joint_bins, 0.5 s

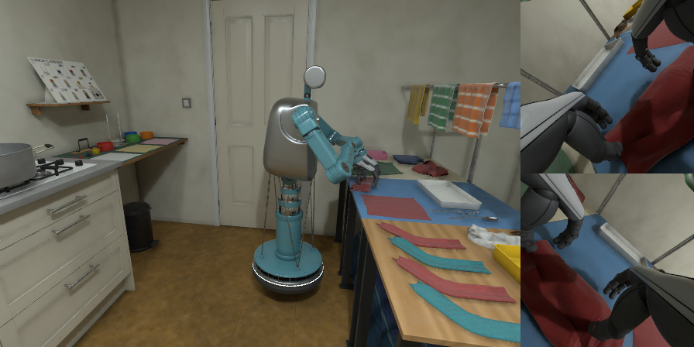R joints 43 22 -69 118 2 -101 77, 430 -63 812, 3 0 -100, 99 -14 3, 55, tips 15 12 124, 21 81 125, 4 83 125. L joints 51 35 -69 114 22 -70 53, 475 88 806, 3 -1 -100, -94 34 -3, 36, tips 15 -22 124, 21 -73 125, 4 -74 125. Torso joints 278. Base. Camera 121 -1649 1322, -18 94 -29, 98 18 0

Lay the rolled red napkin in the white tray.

129 126 128 126 128 129 127 149 128 122 128 128 133 128 128 129 128 129 127 128 127 129 129 126 91 127 134 129 128 125 129 128 128 129 128 128 128 128
